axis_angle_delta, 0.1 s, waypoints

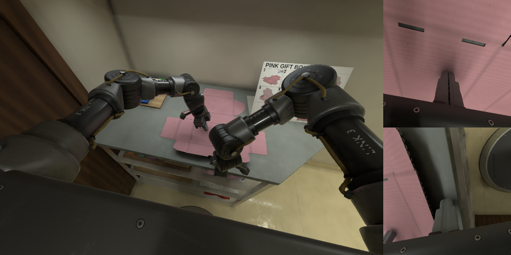R 382 -59 19, 27 0 -96, -96 0 -27, 0. L 576 28 17, 0 -34 -94, 100 0 0, 0. Base. Head 11 54. Camera 117 15 652, 57 12 -81, 20 -98 0

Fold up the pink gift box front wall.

right position: 1.3 0.0 -0.1; rotation: -0.76 0.05 0.65 0.1
left position: -0.1 0.0 -1.3; rotation: -0.07 0.24 -0.97 0.8; gripper: 0.5
base: 0.0 0.0 0.1
head: -0.1 0.0
